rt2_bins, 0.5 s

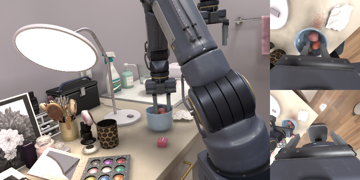R 443 37 305, 0 0 -100, 0 -100 0, 110. L 421 244 79, 0 0 -100, -26 -97 0, 36. Camera -369 434 396, 96 -11 -27, -14 -98 -11

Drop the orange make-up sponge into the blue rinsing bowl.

0 128 128 128 128 128 128 0 123 127 163 128 128 128 78
